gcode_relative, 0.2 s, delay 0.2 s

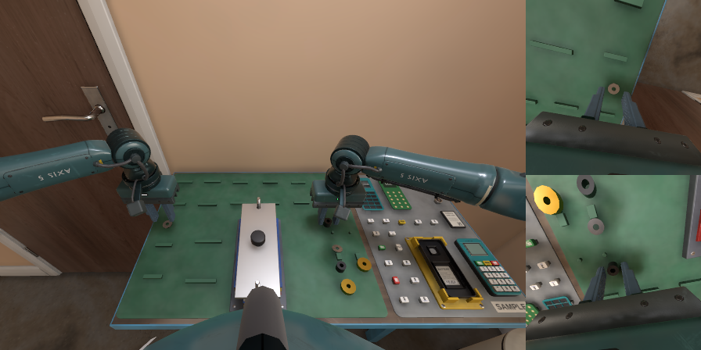R 458 -168 23, 0 1 -100, 0 100 1, 28. L 455 248 42, 0 0 -100, 0 100 0, 32. Base. Head 0 43. Camera 112 0 501, 73 0 -68, 0 -100 0

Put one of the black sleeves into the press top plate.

T1 G91 G1 X-0.4 Y-0.2 Z-0.7 A0.0 B0.0 C0.0 S12.5
